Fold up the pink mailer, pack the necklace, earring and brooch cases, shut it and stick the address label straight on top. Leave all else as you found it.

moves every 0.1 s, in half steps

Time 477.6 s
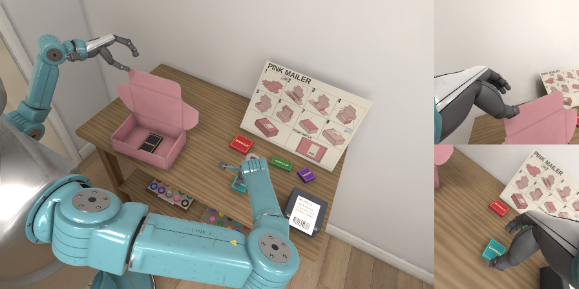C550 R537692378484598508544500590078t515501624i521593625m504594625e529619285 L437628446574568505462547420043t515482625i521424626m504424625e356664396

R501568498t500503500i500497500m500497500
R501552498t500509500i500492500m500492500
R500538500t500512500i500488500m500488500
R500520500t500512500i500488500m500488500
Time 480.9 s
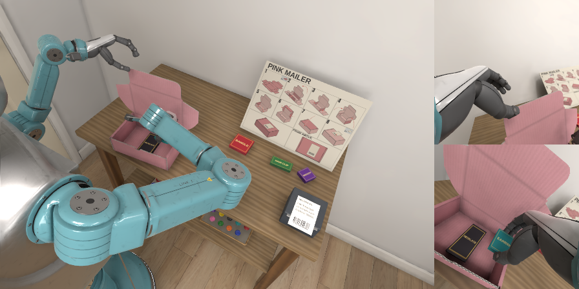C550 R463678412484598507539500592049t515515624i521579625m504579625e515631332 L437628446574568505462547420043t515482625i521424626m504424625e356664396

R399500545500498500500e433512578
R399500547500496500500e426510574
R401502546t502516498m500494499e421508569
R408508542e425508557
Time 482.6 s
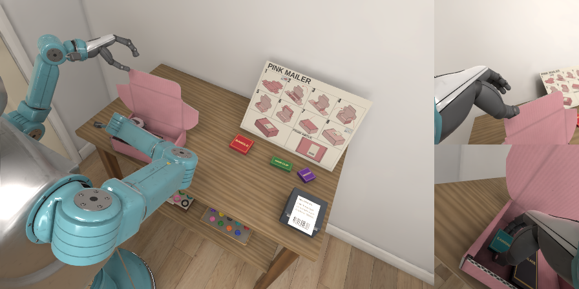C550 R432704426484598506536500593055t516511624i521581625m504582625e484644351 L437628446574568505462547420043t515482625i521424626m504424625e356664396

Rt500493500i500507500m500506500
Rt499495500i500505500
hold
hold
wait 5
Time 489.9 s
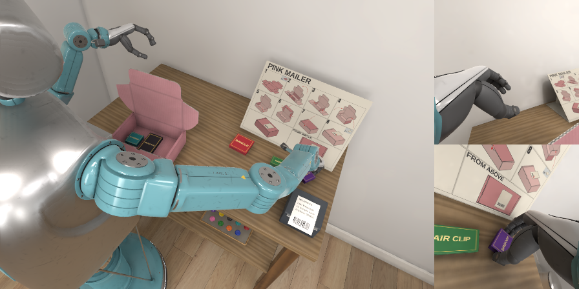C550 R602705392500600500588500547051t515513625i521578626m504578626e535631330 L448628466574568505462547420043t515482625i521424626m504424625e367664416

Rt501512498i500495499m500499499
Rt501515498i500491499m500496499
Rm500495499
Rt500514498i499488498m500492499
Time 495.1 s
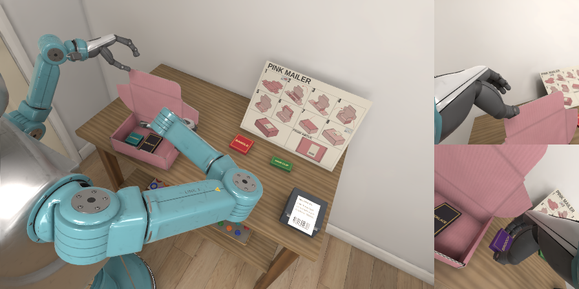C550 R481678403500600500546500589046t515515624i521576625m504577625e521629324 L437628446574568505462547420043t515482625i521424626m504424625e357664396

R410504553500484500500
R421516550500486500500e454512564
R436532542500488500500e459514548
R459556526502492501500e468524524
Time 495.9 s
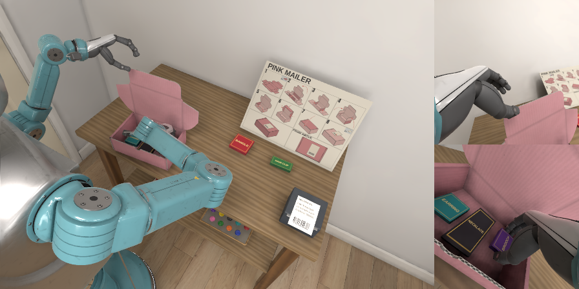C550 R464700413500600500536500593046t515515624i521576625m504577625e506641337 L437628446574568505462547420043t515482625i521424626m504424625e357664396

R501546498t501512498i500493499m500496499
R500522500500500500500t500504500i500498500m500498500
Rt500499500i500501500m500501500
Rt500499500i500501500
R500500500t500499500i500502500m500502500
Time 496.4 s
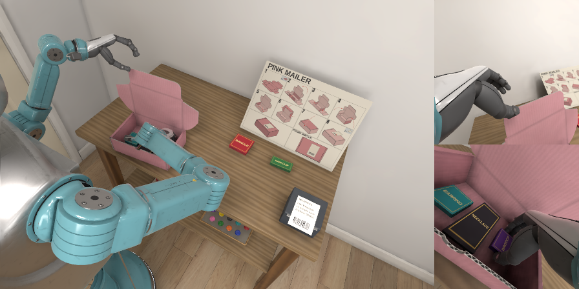C550 R464704413500600500536500593050t515513624i521578625m503578625e505643336 L437628446574568505462547420043t515482625i521424626m504424625e357664396

Rt500498500i500502500m500503500
Rt500495500i500506500m500506500
Rt500494500i500507500m500507500
Rt500496500
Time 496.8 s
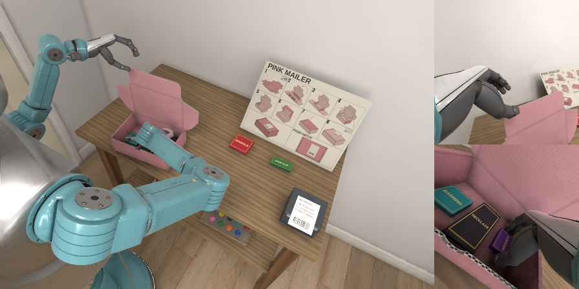C550 R464704413500600500536500593059t515509624i521583625m503583625e504643336 L437628446574568505462547420043t515482625i521424626m504424625e357664396

hold
Rm501501500
hold
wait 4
R500456500e513476506 L534522485497496495500t500493500i500506500m500505500e495508490
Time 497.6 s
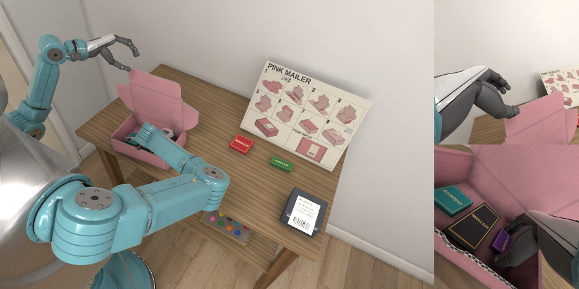C550 R464704413500600500536500593064t515507624i521586625m504586625e505643336 L437628446574568505462547420043t515482625i521424626m504424625e357664396

R502410501e522456511 L563542470495494490500e493514481
R502388501e523448513 L561546470496496491500t500493500i500506500m500505500e500516477
R502396499498498501500t500503500i500496500m500497500 L543536481499498496500t500496500i500504500m500505500e503512482
R512428493493488508500t500505500i500494500m500495500 L531530488t500497499i500503499m500501500e503508488
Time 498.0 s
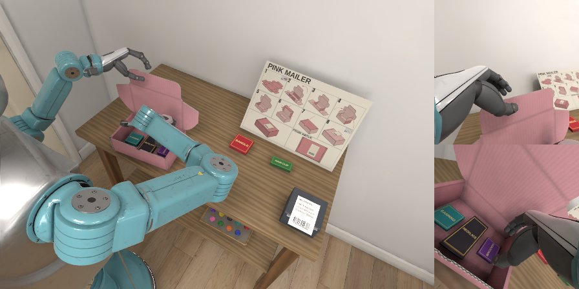C550 R465684413500600500535500594063t515508624i521585625m504586625e509634339 L449636441577564506467547418030t515475625i521431626m504429625e356667392

R525464486487476515500t500505500 L524526490t501490497i499508498m500503499e497504495
R534482483484470518500t500505500i500495500m500495500 L515516492t500496500i500506500m500504500e496502499
R534482485484470518500t500504500i500495500m500495500 Li500503500e498500501
R532484484486470519500t500504500m500495500 L499500502t499500502i500502501m500504501
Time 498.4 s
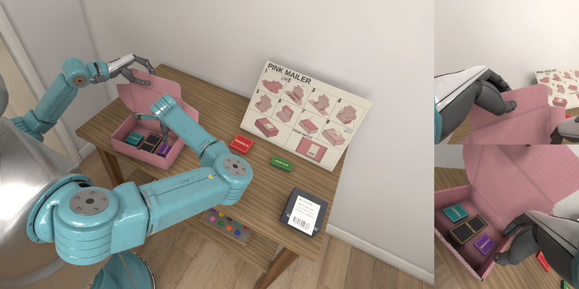C550 R470678410489599489516513598050t515514624i521578625m504579625e516628333 L452639439577564506467547418019t516470624i521437625m504434625e356667392

R532484484486470519500t500499500i501500500m499500500 Lt499497500i500504500m500505500
R534486485484470518500t501508499i500495499m500498499 Lt500495500m500505500
R532484484484470518500t500501500i500499500m500499500 L500500500t500494500i500505500m500505500
R532484484484470518500t500506500i500497500m500497500 Lt500495500i500505500m500505500
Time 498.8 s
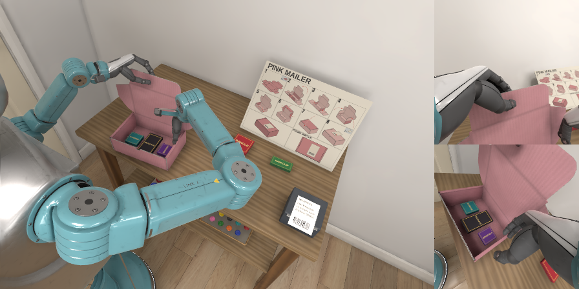C550 R477674406480595475492524597042t515518624i521574625m504577625e520624329 L452639440577564506467547418011t515466625i521441625m504439625e356667392

R530484484486470519500t500499501i500502501m500499501 Lt500495500i500505500m500505500
R530486484486468519500 Lt500495500i500506500m500505500
R529486486486468519500t500498500 L499502498502500499500t500499500i500501500m500505500
R526486489489470516500 L492506479514500494500t500500499m500505500
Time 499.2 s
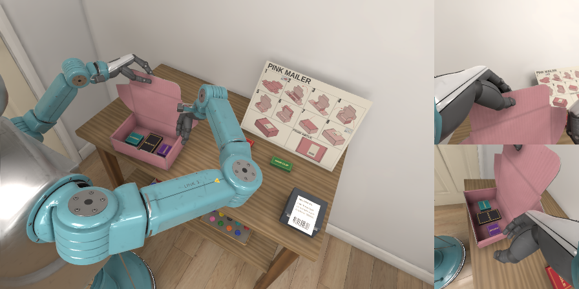C550 R483671402475588460467531589043t515518625i521576626m504576626e519624330 L452639439577563506468547418004t515463625i521444627m504445626e356667392

R522486490494470513500 L485510460528500489500t500492498i499507498m500502499
R519486493501470511500 L482514453536500485500t501480493i499516494m500504497
R518488497506470508500 L484518456537500486500t503469486i498524489m500507495
R513492500513470504500 L485524460537500486500t503467483i498526487m500508495
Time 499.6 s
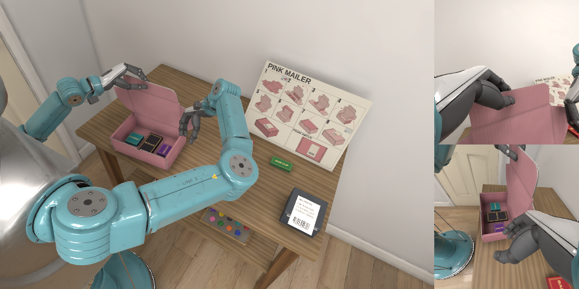C550 R487668400477586455446527579044t515517624i521576626m504576626e518623333 L448641431582553520473568431000t516459624i522444626m504448624e348674380

R510492503518472503500 L487530465536500485500
R510492503522472502500 L489536472537500486500t502470485
R507492506525472501500 L493542481537500488500i498527487
R506492508525474501500 L497548489537500488500
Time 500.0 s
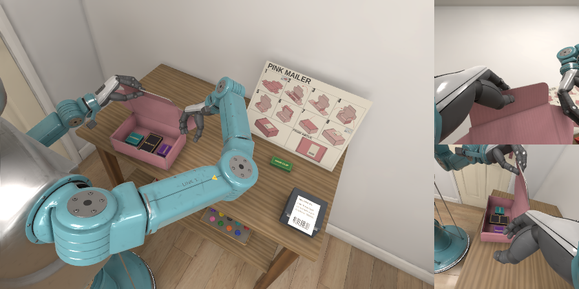C550 R489666401484592465430514570044t515517624i521576626m504576626e518624333 L446644425588536532482586453000t517456623i521444626m503447624e342678367

R505494510527474502500 L499552496535500487500t501473486i498528486m502510495
R507494510527472502500 L500556500534498489500
R508494509527472502500 L501554502534498489500
R506492508527472502500 L503550505535500487500i498524487m500513493
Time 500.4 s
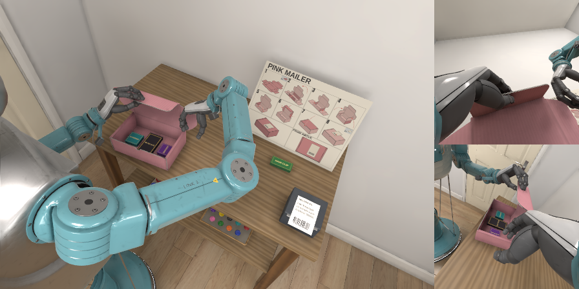C550 R491665403488597481417501556044t515517624i521576626m504576626e518625332 L446652424590517540492597477000t515458624i521447626m506445625e342679361

R507492506527472502500 L504548507532500489500i498522489
R507492506527474500500e506496495 L508550517523500492500
R508494507527474500500 L508552523513500498500
R508494509527472502500 L507544519t505470485m500517492
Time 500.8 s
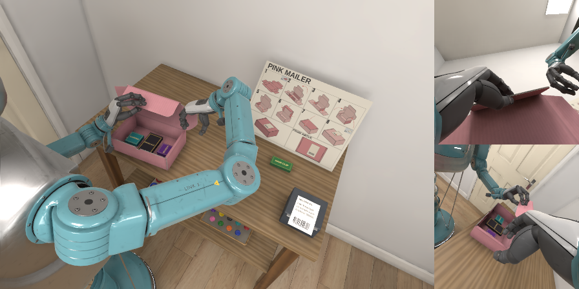C550 R492663405490600499408491537044t515517624i521576626m504576626e519625330 L446658426591500541501600498000t513458624i521447625m505441626e348679364

R508496509524474503500 Lt506471485m500517492
R504496507515484500500 Lt507470484m499517493
R501500502504494499500
hold
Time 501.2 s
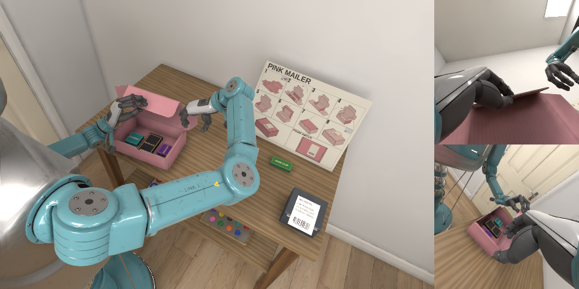C550 R493662406489599509404487524044t515517624i521576626m504576626e518625331 L447660426591499541502600499000t512457623i521446626m507439627e349678364

hold
hold
hold
R503502505
hold
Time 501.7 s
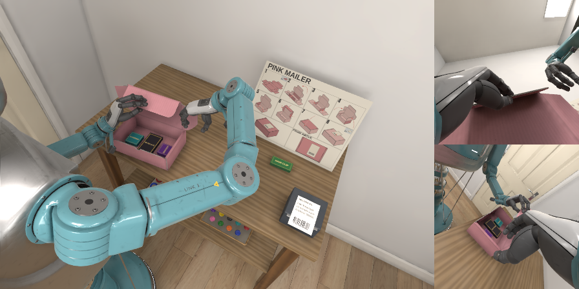C550 R493662407489599509404487524044t515517624i521576626m504576626e518626331 L447660426591499540502600499000t511457623i521446626m507439627e349678365

hold
hold
R505498506510490501500 L499506504480498513500t504484494i499512495m499509497
R508496509522478502500 L496488499465498519500t500499500i500501500m500501500
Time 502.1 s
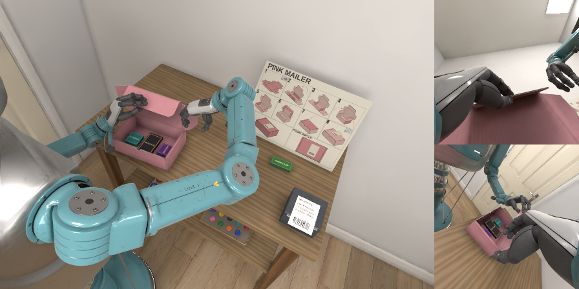C550 R494662407488598513403486518044t515517624i521576626m504576626e518626331 L447658426591505540498600492000t511457623i520446626m507439627e348679364

R508496509527472502500 L495478494460498522500t500501500i500499500m500499500
R507494506527472502500 L496472493461498520500t500501500i500499500m500498500
R507494506527472502500 L496468493462500516500t500502499i500499499m500497499
R508494507527472500500 L497468495463500514500t500503500i500498500m500497500
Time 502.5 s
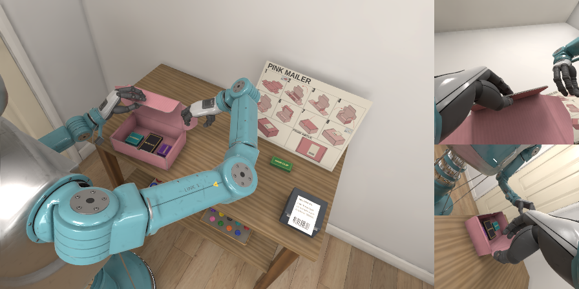C550 R495661409482594529402483495044t515517624i521576626m504576626e517627332 L446653425589527536486593465005t511459623i521442626m507436627e341679362

R508496507527472500500 L499472502463500514500t501510500i500490499m500493499
R508494507527474502500 L502474507464500515500t502516501i500484499m499490499
R508496509527474502500 L504476507464500515500t503514501i500485498m498493499
R508496509527472502500 L502478507464500515500t503504501i500499500m498503500
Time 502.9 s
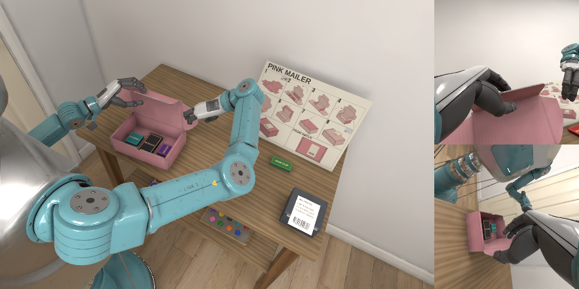C550 R496659412474586543405486472044t515517624i521576626m504576626e516627333 L446648425585545527477578442031t514474624i521427625m505427626e341677367

R508496509527472502500 L494478505464500515500t502504500i500501500m498500500e509490540
R510494507527472502500 L483476501464500515500t501507500i500497500m499495499e504488543
R508494509527472500500 L468476495464500515500m500494499e497488539
R508496509527474500500 L457478491468502516500t500502500i500499500m500500499
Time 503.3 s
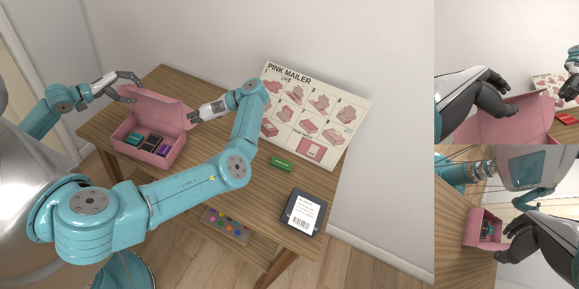C550 R498657414463576553413493451044t515517624i521576626m504576626e514626337 L441644424580558513470558424039t515479624i521426625m504425625e342675376

R508496509527474502500 L456486500481514515500t500504500i500497500m500498500
R510496507525474501500 L460496509495528515500
R505498506516484501500 L460504515501536517500
R501500502506494500500 L460502515501536517500
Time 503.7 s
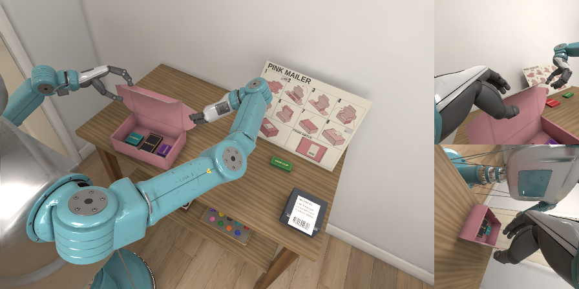C550 R499656415454568558421500438044t515517624i521576626m504576626e512624341 L432643426573568495449550430043t515482624i521424625m504424625e329666389

L463502514500536515500
L463502512500538515500
L463502514502538515500
L463500514502536515500e478450533
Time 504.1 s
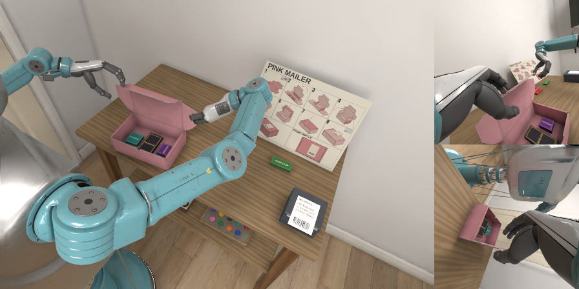C550 R499656415454568558421500438044t515517624i521576626m504576626e511624341 L424644428561576478427544448044t515482624i521424625m504424625e316650400

L465500513500536515500e495466526
L468502511502536515500
L469502512507536512500
L474504509508532509500
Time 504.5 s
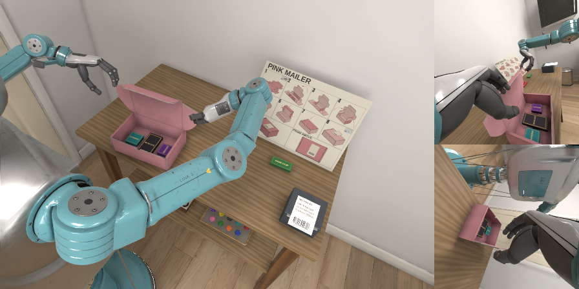C550 R499656415455568558421500438044t515517624i521576626m504576626e511624341 L416644430547582467412538470044t515482624i521424625m504423625e317644406

L486502506505520504500
hold
hold
hold
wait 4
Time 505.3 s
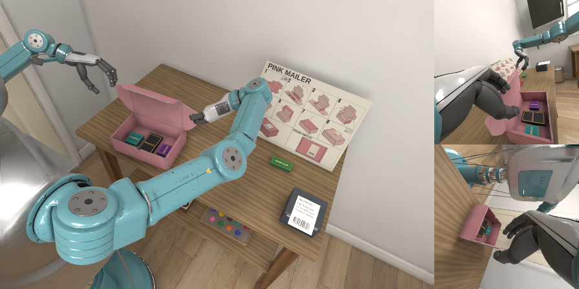C550 R499657415455568558421500438044t515517624i521576626m504576626e511624341 L415644431544583465411537475044t515482624i521424625m504423625e318643407

L493502504508512500500
L487504509517524499500
L490506514522528496500
L494508513525528493500
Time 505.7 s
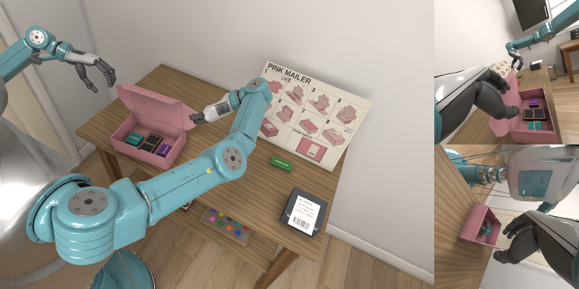C550 R499657415455568558421500438044t515517624i521576626m504576626e511624341 L413645432541586468409540491044t515482624i521424625m504423625e320643408

L496508513526526489500
L494510513526526489500
L494510513528526489500
L496508513528526489500
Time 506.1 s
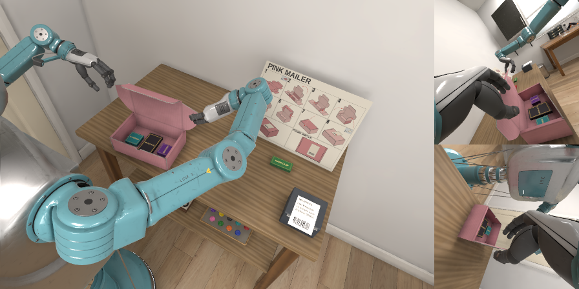C550 R499657415455568558421500438044t515517624i521576626m504576626e511624341 L412647435542588477413546518044t515482624i521424625m504423625e324644409

L497508512528526489500
L497508512529526488500
L496508513529524488500
L496508513528524489500
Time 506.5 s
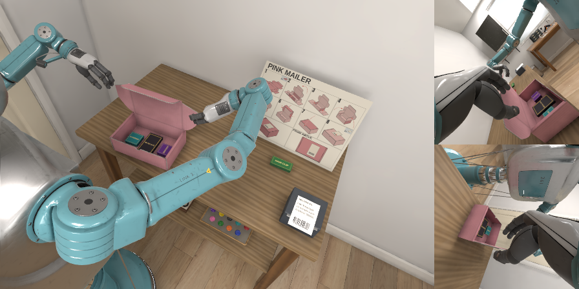C550 R499657415455568558421500438044t515517624i521576626m504576626e511624341 L411649438547588488423547543044t515482624i521424625m504423625e327645410

L494510513528526489500
L494510513526526489500
L496510513526526489500
L496510513528526489500
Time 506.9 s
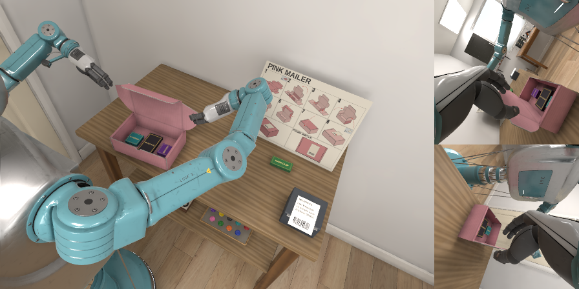C550 R499657415455568558421500438044t515517624i521576626m504576626e511624341 L411651441552585495437542565044t515482624i521424625m504423625e331644412

L494510513528526489500
L494510513528526489500
L496510513529526488500
L495510515529526488500
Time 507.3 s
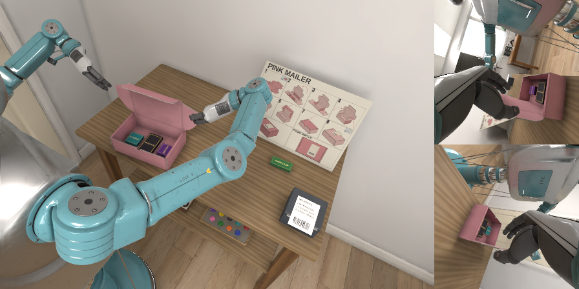C550 R499657415455568558421500438044t515517624i521576626m504576626e511624341 L410653444559581502455531584044t515482624i521424625m504423625e334643413

L494510515528524489500
L494508513528524489500
L494510513528526489500
L495510515526526489500
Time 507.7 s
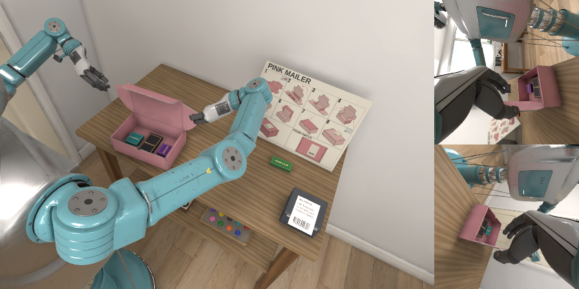C550 R499657415455568558421500438044t515517624i521576626m504576626e511624341 L409655448567574506474516595044t515482624i521424625m504423625e336642415

L495510515526526489500
L496510513526524489500
L498506508519514493500
hold
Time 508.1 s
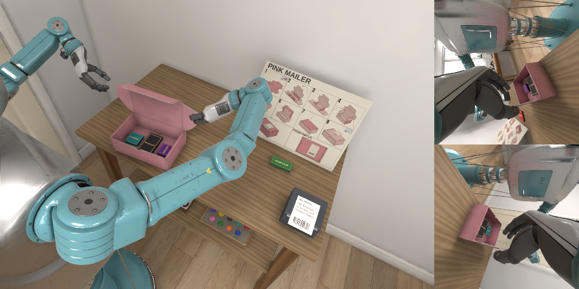C550 R499657415455568558421500438044t515517624i521576626m504576626e511624341 L408656450573568507490500600044t515482624i521424625m504423625e338640416

hold
hold
R481522515500502500500t500506500i500495500m500494500 L523524500t500494500i500504500m500505500
R462544531500504500500 L544544500
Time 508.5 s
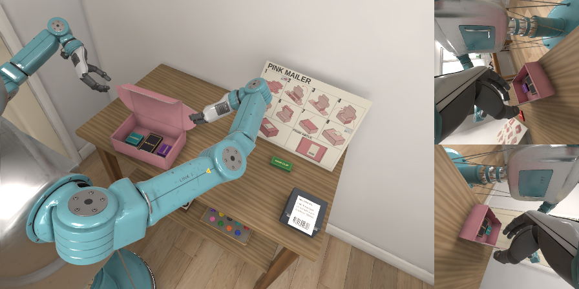C550 R498658416455568558421500439043t515518624i521575626m504575626e511624342 L410658450573568508490500599043t515482624i521424625m504424625e339641416

R464544531i500494500m500494500 L545544503i500504500
R477530522t500505500i500495500m500496500 L532528503500498500500t500496500i500504500m500505500
R485522516t500501500i500499500m500499500 L523522500t500497500i500504500m500505500
R485520514t500505499i500496499m500497499 L521520500i500504500
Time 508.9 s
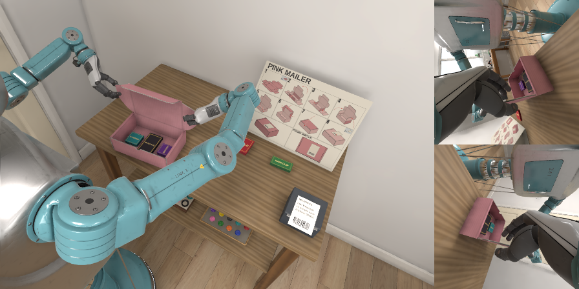C550 R492665421455568558420500440030t515524625i521569626m504569626e505626347 L418665451573568508489500599030t515475624i521430625m504431625e345643415

R491512510t500502500i500498500m500499500 L514512502i501500500m499500500
Rt500504499i500496499m500497499 Lt501493498i500504499m500502499
Rt501509498i500493499m500496499 Lt500499500i501500500m500501500
Rt500501500i500499500m500499500 Lt500494499i500504500m500502500
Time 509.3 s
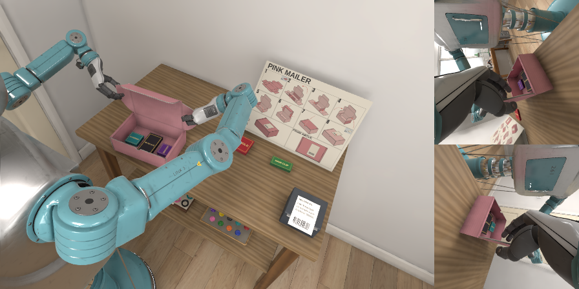C550 R490667423456568558420500439022t516528624i521565625m504566625e504626348 L419667451573568508489500599023t516471623i521433625m504433625e346643415

Rt500505499i500497499m500498499 Lt499502501i500499501
Rt499499502i500499501m500497501 Lt500498501i500503501m500504501
Rt499501501m500496501 Lt500498500i500504500m500504500
Rt499501501i500498501m500496501 Lt500496500i500505500m500505500
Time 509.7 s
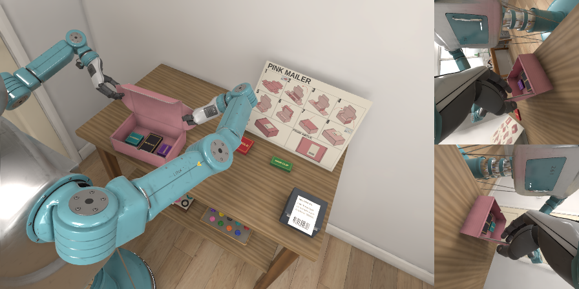C550 R491667423456568558420500440017t515531624i521562625m504563625e504626348 L419667451573568508489500599020t515470624i521435626m504436626e346643415

Rt500505500i500496500m500495500 Lt500495500i500506500m500506500
Rt500505500i500495500m500494500 Li500505500
Rt500505500i500495500m500494500 Lt500496500i500506500m500505500
Rt500501500i500495500m500499499 Lt500496500i500506500m500506500
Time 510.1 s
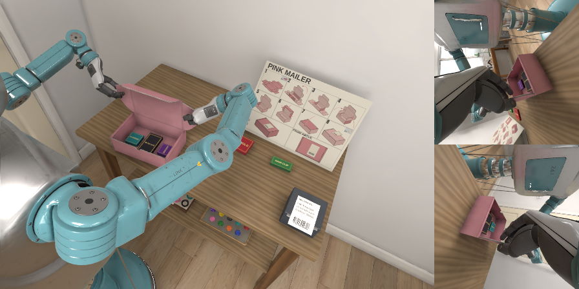C550 R491667423456568558420500439009t515534625i521558626m504558627e504626348 L419667451573568508489500599010t515466625i521441626m504442626e346643415

Rt500499500i500495500 Lt500501500i500506500m500506500
Ri500494500 Lt500501500i500506500m500501500
Rt500505499i500498499m500497499 L500502500t500494498i500503498m500502498
Rt501513496i500495497m500494498 Lt501486496i499506497m501503498
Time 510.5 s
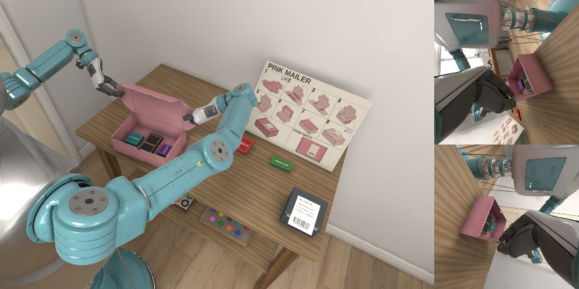C550 R491667423456568558420500440006t515534625i521552626m504558625e504626348 L419667451573568508489500599006t515466625i521448626m504444626e346643415

Rt502519493i499492495m500492497 Lt502480493i499508495m501506497
Rt502518494i499491496 Li499508497m501508497
Rt502515494m501492496 L500500500i499508496m500508496
Rm501492497
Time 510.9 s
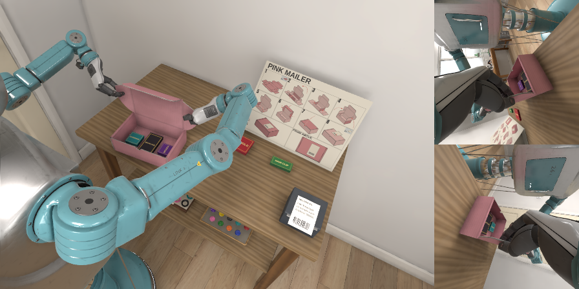C550 R491667423455568558420500439001t515539624i521551624m504557625e504626348 L419667451573568508489500599000t515462623i521449624m504444626e346643415

Lm500508496
hold
hold
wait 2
R500500500500502500500 L499500498500498500500
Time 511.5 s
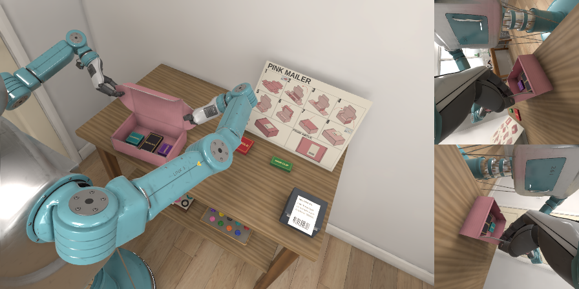C550 R490667423455568558421500439000t515538623i521551624m505556625e504626348 L419667451573568508489500599000t515462623i520449624m504444625e346643415

R492502491500512500500 L498500487500488500500
R485502481500522500500e549544425 L497502474500476500500
R477502472500528500500 L501502463500470500500e441536466
R469502472500532500500 L506502458500466500500
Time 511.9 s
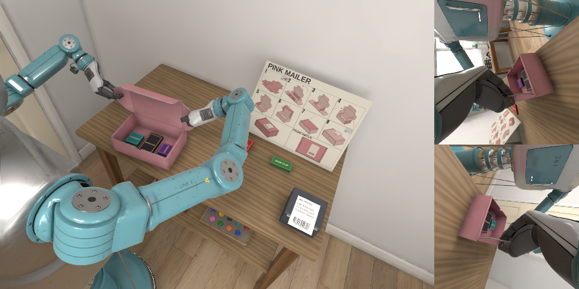C550 R488667419464568564413500450000t515538623i520550624m505555625e512633336 L419667447571568519475499597000t515462624i520450623m504445625e338648411

R461502478500534500500 L513502456498464499500
R455502485499534502500 L521502458498462499500
R452504492499534502500 L530504463499462498500t501485495m500504498
R452504500502534501500 L534504468501464498500
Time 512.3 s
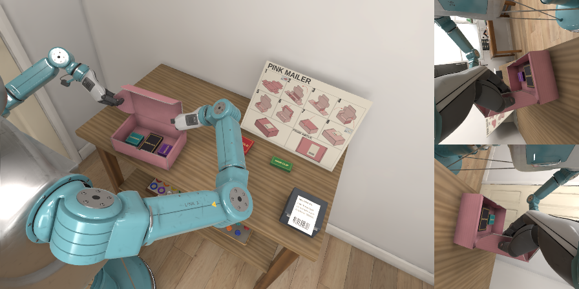C550 R481668416481569570403500474000t517539623i521552625m505552623e516640322 L422668439563569537450500586000t516461623i520448624m504448624e329655403

R453506503502532501500t499514495m500499499 L536506471501468498500t500486495i500511496m500502499
R458512502506526500500i500489495 L533510474505472497500
R466520494511518497500 L522520473510480495500i500514494m500501500
R473532479518508495500t497513496i499489495 L506532466517490492500
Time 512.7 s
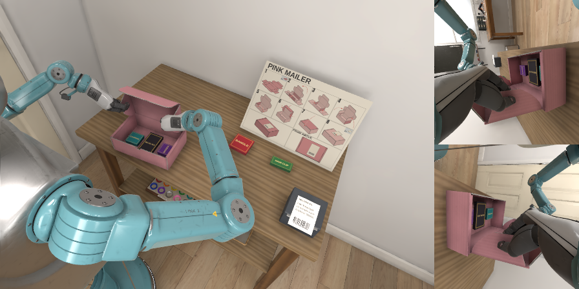C550 R474669416497565576400502494000t518539623i522554625m505551623e517643315 L427669434555565552433498574000t518461623i522446625m504450623e328659397

R475542470523500492500i499491496 L494542463522498490500t497488496i499512495m500501500
R480548467526498491500 L489548466526502491500
R486550471526496489500t498514495i499488495e496520451 L490550470526504491500
R491552474524496488500 L488552476526504491500
